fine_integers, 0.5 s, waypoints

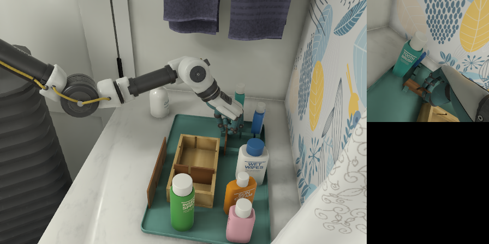R 628 -399 72, 0 0 -100, 81 -58 0, 7, tips 15 35 124, 24 57 126, 6 57 126, -10 40 66, -21 40 59. Base. Camera 188 -989 674, 35 70 -62, 90 -44 1
62819,-39919,7189,27910,14366,-7,726,1495,3497,12415,2409,5723,12579,593,5724,12566,-980,4050,6567,-2121,3956,5937,0,0,0

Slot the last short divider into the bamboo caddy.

62890,-39896,6077,27899,14362,11,0,1579,4290,12180,2328,5125,12371,603,5218,12352,-980,4050,6467,-2121,3956,5837,9,-5,5
